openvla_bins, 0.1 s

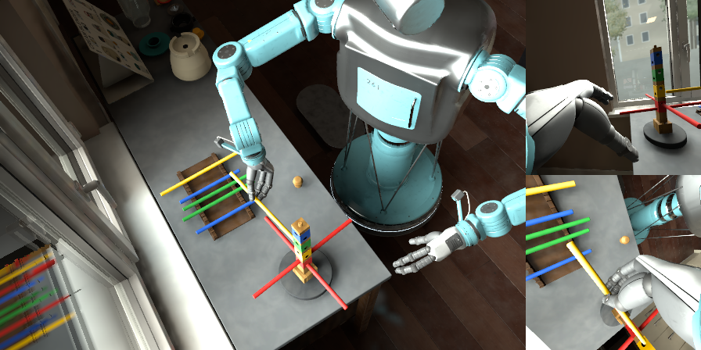R -21 58 1372, -19 92 34, 66 -13 74, 7, tips 15 36 124, 24 58 125, 7 58 126. L 361 197 1232, -68 32 66, 53 -41 74, 96, tips 15 12 123, 21 -106 124, 4 -106 125. Base. Camera 2094, -11 -49 -86

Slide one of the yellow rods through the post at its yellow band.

128 129 128 130 128 132 0 128 128 128 128 128 128 128 128 128 128 128 128 128 128 128 255 128 128 128 128 128 128 128 128 128 128 128 128
